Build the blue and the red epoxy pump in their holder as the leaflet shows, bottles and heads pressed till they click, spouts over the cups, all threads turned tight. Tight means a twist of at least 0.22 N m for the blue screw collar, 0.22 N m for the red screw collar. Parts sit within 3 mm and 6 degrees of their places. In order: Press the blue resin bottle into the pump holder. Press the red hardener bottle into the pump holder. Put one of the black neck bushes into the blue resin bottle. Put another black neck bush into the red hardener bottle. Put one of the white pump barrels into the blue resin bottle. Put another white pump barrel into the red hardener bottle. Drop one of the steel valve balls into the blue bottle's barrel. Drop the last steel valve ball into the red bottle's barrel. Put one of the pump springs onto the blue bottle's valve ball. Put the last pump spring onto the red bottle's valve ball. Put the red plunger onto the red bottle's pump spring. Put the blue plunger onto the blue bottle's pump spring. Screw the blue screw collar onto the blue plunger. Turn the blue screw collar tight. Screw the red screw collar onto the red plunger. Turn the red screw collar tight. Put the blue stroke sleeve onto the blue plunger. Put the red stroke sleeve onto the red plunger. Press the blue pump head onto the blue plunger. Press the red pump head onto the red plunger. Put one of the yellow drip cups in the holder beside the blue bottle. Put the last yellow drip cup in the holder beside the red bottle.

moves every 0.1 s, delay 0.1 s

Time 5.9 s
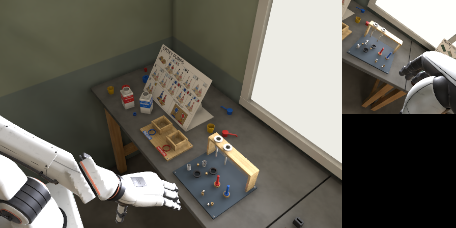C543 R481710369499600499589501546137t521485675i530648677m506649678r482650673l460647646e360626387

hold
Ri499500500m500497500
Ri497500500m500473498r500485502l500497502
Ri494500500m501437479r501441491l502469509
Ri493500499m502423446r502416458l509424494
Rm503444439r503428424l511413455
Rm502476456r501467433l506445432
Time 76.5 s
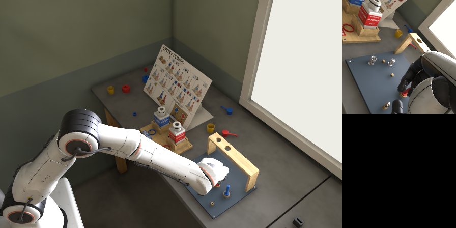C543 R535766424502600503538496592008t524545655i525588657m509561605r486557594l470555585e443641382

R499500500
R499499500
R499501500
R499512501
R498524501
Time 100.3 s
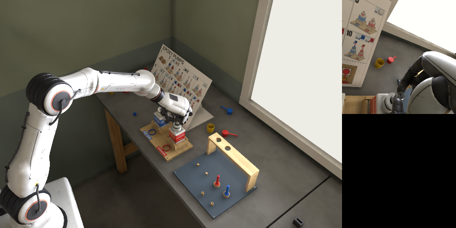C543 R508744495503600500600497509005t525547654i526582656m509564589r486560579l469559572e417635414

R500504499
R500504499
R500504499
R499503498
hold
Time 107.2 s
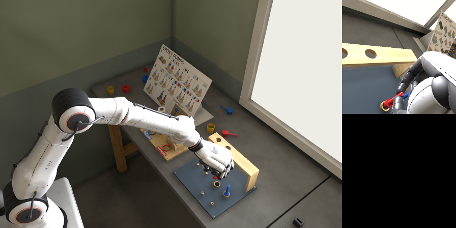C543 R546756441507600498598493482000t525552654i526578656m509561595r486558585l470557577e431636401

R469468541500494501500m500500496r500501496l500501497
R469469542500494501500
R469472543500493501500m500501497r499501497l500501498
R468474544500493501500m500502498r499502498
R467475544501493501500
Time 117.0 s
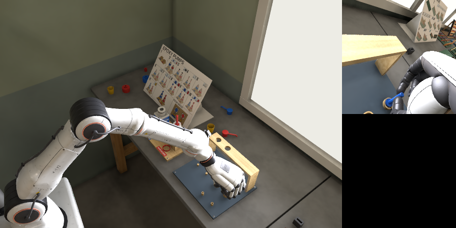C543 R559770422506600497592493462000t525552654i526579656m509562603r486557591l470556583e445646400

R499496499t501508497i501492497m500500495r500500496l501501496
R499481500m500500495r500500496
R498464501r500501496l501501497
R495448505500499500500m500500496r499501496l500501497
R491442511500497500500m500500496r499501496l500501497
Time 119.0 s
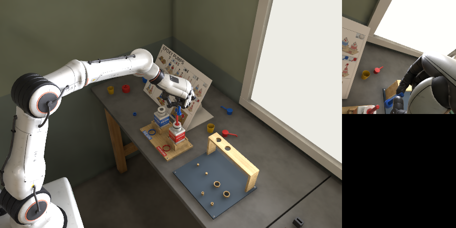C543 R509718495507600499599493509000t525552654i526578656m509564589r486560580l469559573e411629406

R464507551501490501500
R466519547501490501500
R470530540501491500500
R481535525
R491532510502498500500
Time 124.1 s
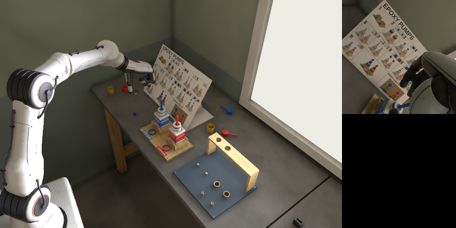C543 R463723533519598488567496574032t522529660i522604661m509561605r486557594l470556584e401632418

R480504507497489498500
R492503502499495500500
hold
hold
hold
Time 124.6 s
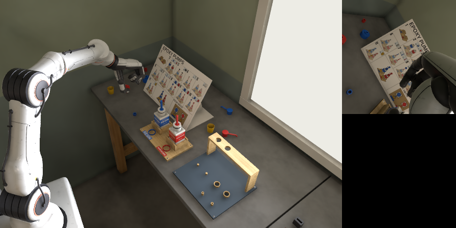C543 R456725536523596487556498583032t522529660i522604661m509561605r486557594l469555585e399632418

B502503500
B506511500
B513522500
B519533499
B524542499
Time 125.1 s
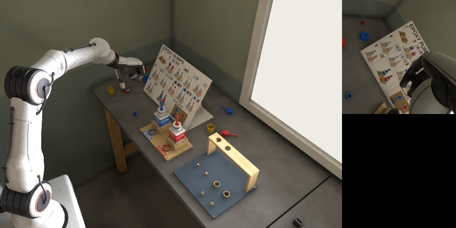C543 R457724543523597488556497583032t522529660i522604661m509561605r486557594l469555585e400632428

B528548499
B531552499
B531554499
R500499499 B530552499
B527547499
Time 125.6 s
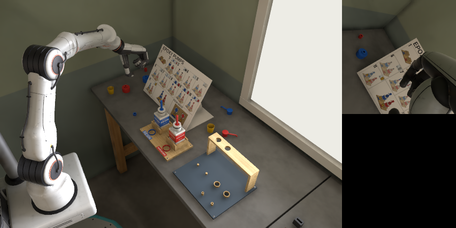C543 R459725575523596487556498583032t522529660i522604661m509561605r486557594l469555585e402632460

B524541499
B518532500
B512522500
B506510500
hold
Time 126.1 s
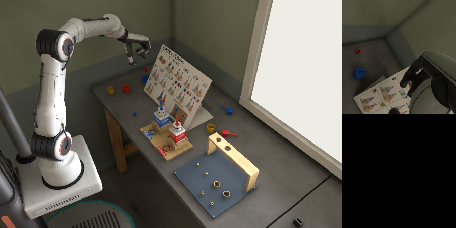C543 R461725595523596486556498583032t522529660i522604661m509561605r486557594l469555585e403632478

hold
hold
hold
R500500499
R500504498e500506500
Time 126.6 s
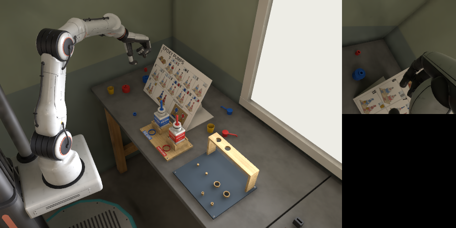C543 R461725595523596487556498583032t522529660i522604661m509561605r486557594l469555585e403632478

R500512498e500515500
R499521499e500521501
R499525499e500522502
R500524499e500521502
R500519499e500520501
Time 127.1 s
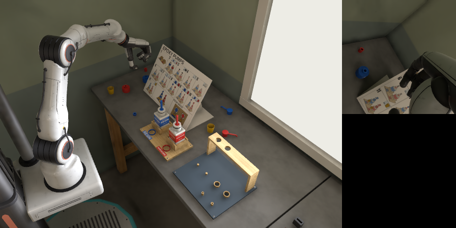C543 R461735595523596487556498583032t522529660i522604661m509561605r486557594l469555585e403642478

R500517498e500520500
R499518498e500521500
R500519499e500522500
R500515499e500521500
R500508499e500515499
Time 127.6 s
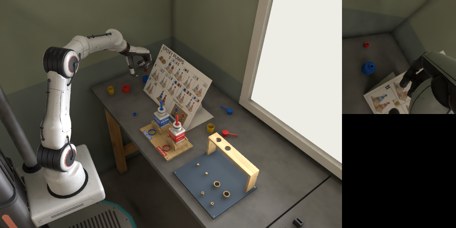C543 R461746595523596487556498583032t522529660i522604661m509561605r486557594l469555585e403653478

hold
hold
R499500498
hold
hold
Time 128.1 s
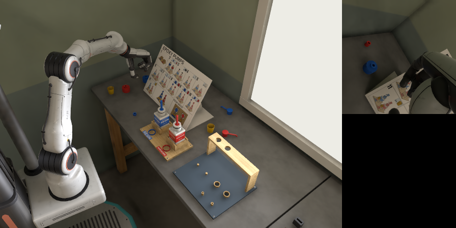C543 R461747595523596487556498583032t522529660i522604661m509561605r486557594l469555585e403655478

R496497509
R492497521
R488508532
R486520539
R488528544
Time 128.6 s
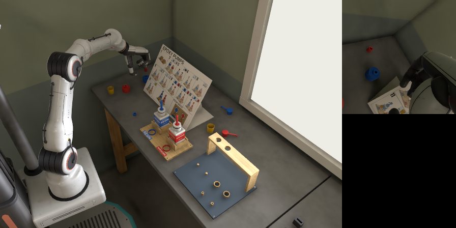C543 R458748603523596487556498583032t522529660i522604661m509561605r486557594l469555585e403659484

R494530543
R509529535
R522526525
R525523515
R519519508
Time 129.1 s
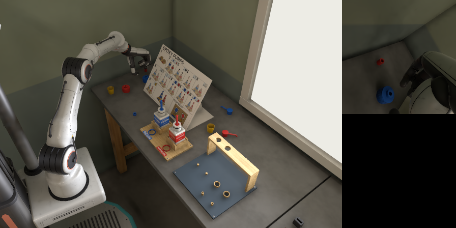C543 R461765625522596485557499582032t522529660i522604661m509561605r486557594l469555585e408681506

R511509502
R504501499
R500498499501500499500
hold
hold
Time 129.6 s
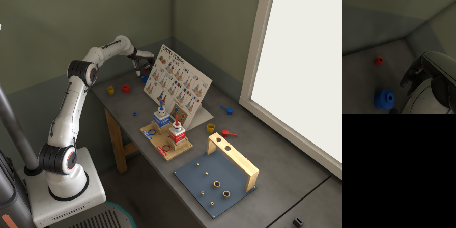C543 R464769626523596486556498583032t522529660i522604661m509561605r486557594l469555585e409682507

R499508499
R499516499
R499519499
R500514499
R499513499
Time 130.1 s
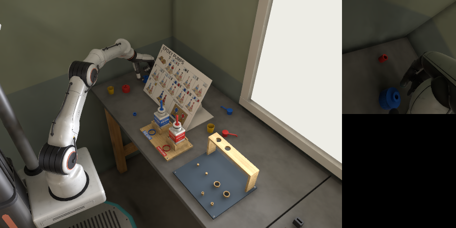C543 R464776626523596486556498583032t522529660i522604661m509561605r486557594l469555585e409685508

R499513499
R500508499
hold
hold
hold
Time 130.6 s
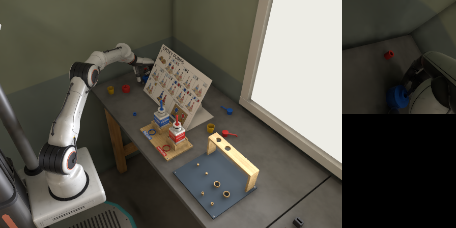C543 R464780626523596486556498583032t522529660i522604661m509561605r486557594l469555585e410686509

Rt501502495i501497495
Rt501505494i501495495
hold
Ri501496499
Ri501495500
Rt501501500i501495500
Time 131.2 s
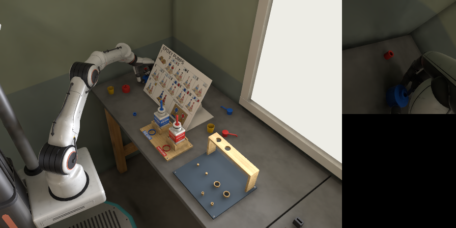C543 R464780626523596487556498583025t523534654i524598656m509561605r486557594l469555585e410686509

Rt500500502i500499499r500500499
Rt500504501i500497498m500500497r500500496l501501497
Rt500509499i501493497m500499495l501501496
Rr500500496
R499496498t502511495i502490497m500500495r500500496l501501496
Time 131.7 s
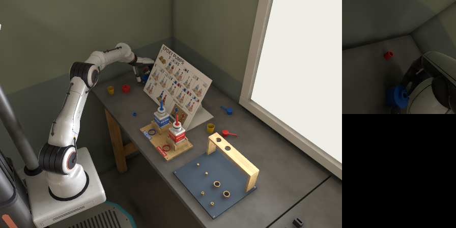C543 R464780626523596487556498583023t523534656i524596656m509561601r486557591l470556581e410686509

R495482497m500500495r500500496
R489466494r500500496l501501497
R474463484500501500500m500500496r500501496l500501497
R462472472500503500500m500500496r499501496l500501497
R467486456500505500500
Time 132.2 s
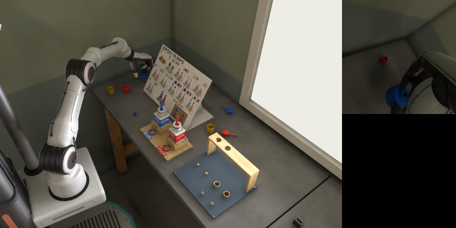C543 R456768622523596487557497582022t524535654i525596656m509561595r486558585l470558576e404673501

R482499444499506500500m500501496r499501496l500501497
R494508436498506500500
R501512434498506501500
R505515433498506501500m500502498r500502499l500501499
R507517434498506501500
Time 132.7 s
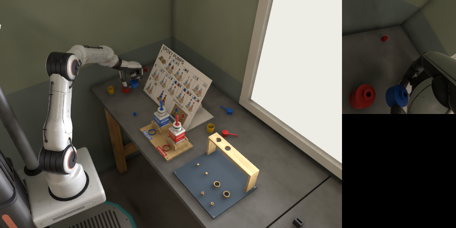C543 R449769591522596486565496576022t524535654i525596656m509562590r486558580l469559573e400656480

R505517446498505500500
R504515460498504500500r500502499
R502510477
R501504491
hold
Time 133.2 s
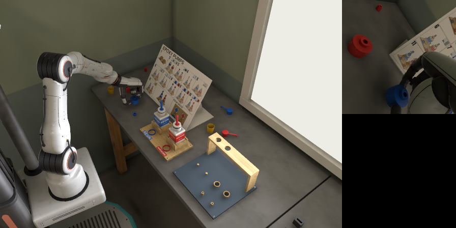C543 R451776570521596484569497572023t524535654i525596656m509564589r486561579l469560572e399652472

hold
R500505499
R500509499
R500507499
hold
